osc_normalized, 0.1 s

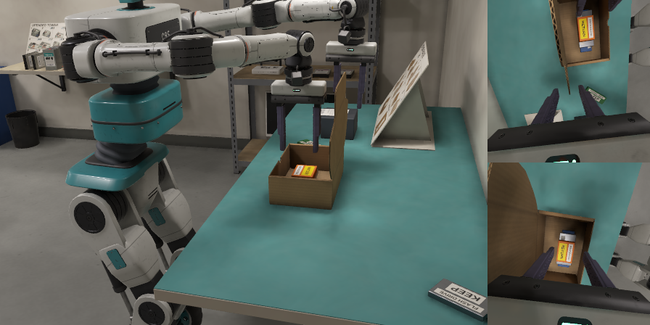R 517 -53 925, 0 0 -100, -100 0 0, 73. L 617 143 988, -3 0 -100, -100 0 3, 51. Base. Camera 758 -1251 1379, -29 88 -38, 95 29 -5

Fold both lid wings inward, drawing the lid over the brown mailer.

[-0.010, -0.160, 0.041, 0.000, 0.000, 0.000, -0.14, 0.000, 0.000, 0.000, 0.000, 0.000, 0.000, 0.21, 0.000, 0.000, 0.000]
